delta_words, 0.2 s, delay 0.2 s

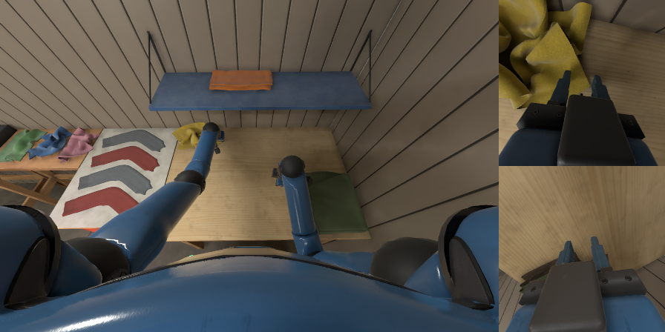R 137 664 349, 0 95 31, 16 -31 94, 35. L -188 763 665, -5 86 50, 100 4 2, 42. Base. Head 0 58. Camera 788, 0 85 53, 100 0 0

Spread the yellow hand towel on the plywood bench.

R right 0 L down 2 tipaway 0 B500500500
